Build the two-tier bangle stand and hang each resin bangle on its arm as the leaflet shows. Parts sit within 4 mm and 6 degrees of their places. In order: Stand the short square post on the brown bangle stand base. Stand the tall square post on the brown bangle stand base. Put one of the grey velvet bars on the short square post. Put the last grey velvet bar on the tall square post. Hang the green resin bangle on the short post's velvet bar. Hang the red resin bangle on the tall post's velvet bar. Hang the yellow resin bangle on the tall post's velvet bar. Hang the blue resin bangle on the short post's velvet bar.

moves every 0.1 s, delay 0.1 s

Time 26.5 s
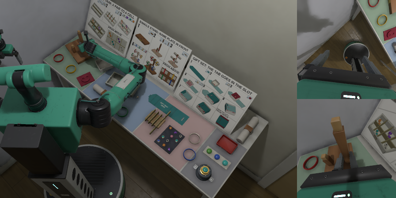C557 R388848588451550571582500557019e487811490 L311791497500600501600500497110e246713434

R501504499
hold
R501501499
hold
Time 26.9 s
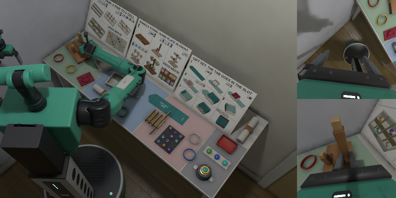C557 R388850588452550572583499556019e486812489 L311791497500600501600500497110e246713434

hold
R501501499500500500525
hold
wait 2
R502496496
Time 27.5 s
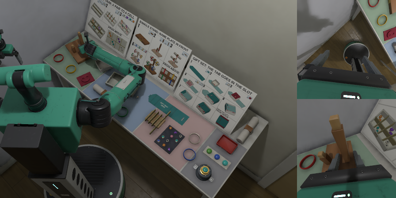C557 R388851588452550572583499556044e486813489 L311792497500600501600500497110e246713434

R506491492
R512488483499499499500e517490496
R517486472498499498500e526487492
R521488461496499497500e531486488
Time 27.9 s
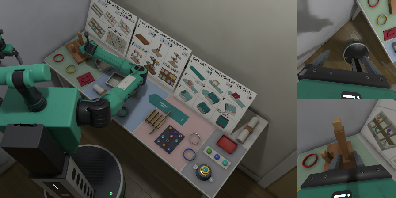C557 R390848585452551571583499556044e489811488 L311791497500600501600500497110e246713434

R523492454493498494500
R524497449491496492522
R524500447490496491500
R525500447490496491500e528480485
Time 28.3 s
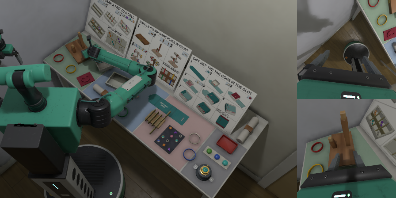C557 R399845567454560565581498559054e503805482 L311791497500600501600500497110e246713434

R525500446490496491500e526479485
R525500446490496491500e525480484
R524501446489496491500e522483484
R525500446489496491500e521484483
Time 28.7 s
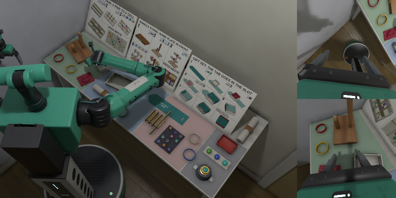C557 R409845545459574554577497563066e515797475 L311791497500600501600500497110e246713434

R525500445489496491500e520485482
R525500445489496491500e518486482
R525500446489496491500e517487482
R525500446490496490500e517488482
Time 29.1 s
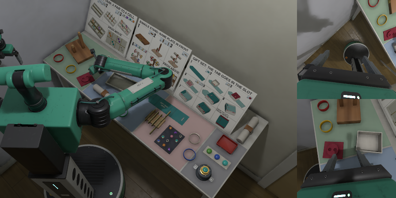C557 R418845523466585540573497568066e523791467 L311791497500600501600500497110e246713434

R525499446490496490500e516488482
R525498447490497491500
R524499449490497491500
R520500458491497493500
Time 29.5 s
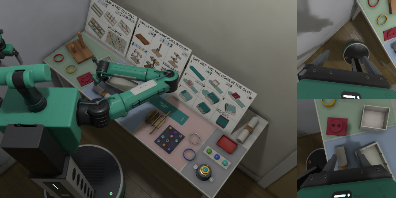C557 R428844501476593526570498572066e530786459 L311791497500600501600500497110e246713434

R514499471493498495500
R508499483496499497500
hold
R500500497
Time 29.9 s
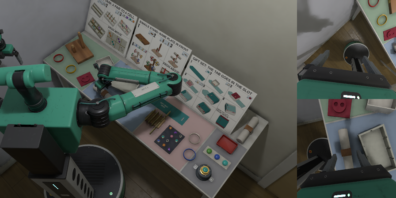C557 R434844488482597517567500574066e533785454 L311791497500600501600500497110e246713434

hold
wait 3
R500499500
hold
hold
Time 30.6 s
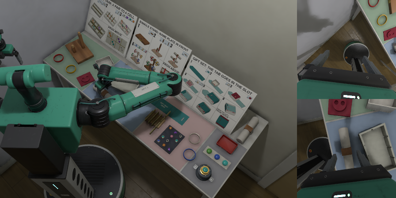C557 R434844488482597516567500574066e533785454 L311791497500600501600500497110e246713434

hold
R499505500
R498511500
R498519500
R497523501
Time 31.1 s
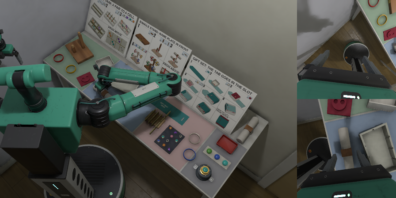C557 R434848488483597516567500574066e533786454 L311791497500600501600500497110e246713434

R498523500e496508504
R499519500
R500512499
R500507499
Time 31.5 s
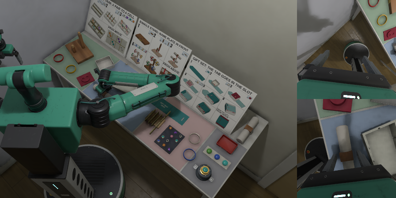C557 R433857489483597516567500574066e532790455 L311791497500600501600500497110e246713434

R500503499
hold
hold
R500499499500500500460
R500499499500500500460
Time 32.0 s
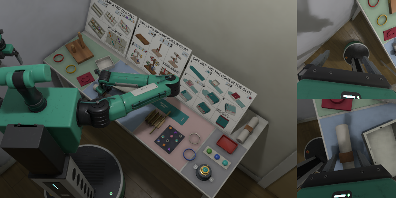C557 R433858489483597516567500574066e531791455 L311791497500600501600500497110e246713434

R500499499500500500460
R500499499500500500460
R500498499500500500490
R500493499500500500490
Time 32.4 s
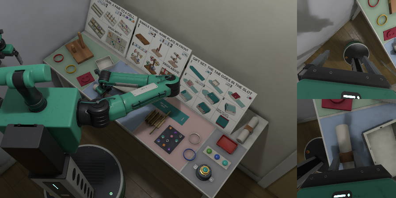C557 R433858489483597516567500574041e531791455 L311791497500600501600500497110e246713434

R500484500500500500490
R500472500
R499462501500501500500
R495460507501502500500
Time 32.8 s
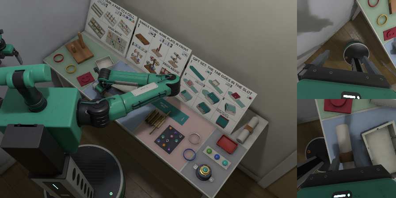C557 R433852489483597516567500574041e532788455 L311791497500600501600500497110e246713434

R489464515500502499500
R481474527500503499500e480488532
R474483537500503500500e472493538
R470490544500503500500e467497540
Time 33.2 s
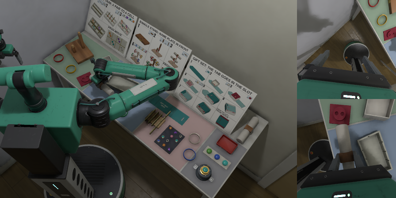C557 R429837495484597517570500572041e528782463 L311791497500600501600500497110e246713434

R468493546501503500500e464500539
R467494547501504500500e463499537
R467494547501504501500e463499533
R467494548501503501500e461498531
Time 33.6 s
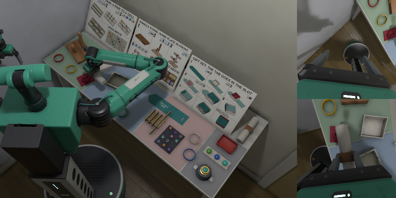C557 R416835515485597517573500568041e514781479 L311792497500600501600500497110e246713434

R467494548501503500500
R467495548501503500500
R467494548501503501500
R467494548501503501500
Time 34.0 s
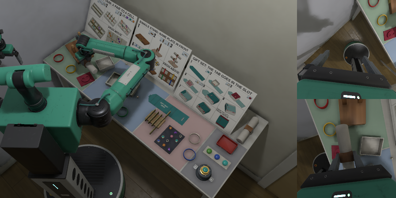C557 R402833535485597517576500565041e497781492 L311791497500600501600500497110e246713434

R468494548502504500500
R468494548502504500500
R468494548501503500500
R468495548501503500500
